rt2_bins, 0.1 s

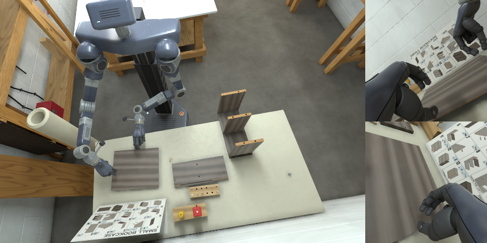R 609 -168 843, 0 1 -100, 62 78 1, 16, tips 15 31 124, 23 62 125, 6 63 126, -10 40 66, -22 39 59. L 452 -19 848, 73 10 -67, -67 -8 -74, 44, tips 15 -18 124, 23 -76 125, 6 -76 126, -10 -40 66, -21 -39 60. Base. Camera 779 383 2031, -39 -10 -91, -6 100 -8

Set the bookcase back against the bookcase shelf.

0 127 129 122 126 127 128 212 128 128 128 128 128 128 128 128 128 128 128 128 128 128 128 127 128 124 126 128 126 139 128 128 128 128 128 128 128 128 128 128 128 128 128 128 128 128 128 128
